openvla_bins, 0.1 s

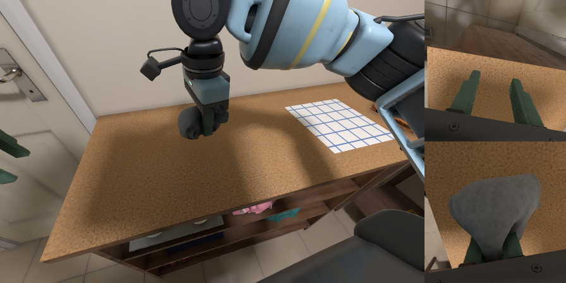R -15 -32 353, 0 71 70, -39 -65 65, 15. L -341 38 266, -3 61 79, -26 -77 58, 41. Base. Head -19 45. Camera 1191, 0 -71 -70

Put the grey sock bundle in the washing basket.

131 129 119 128 128 128 17 128 128 128 128 128 128 94 128 128 128 128 128
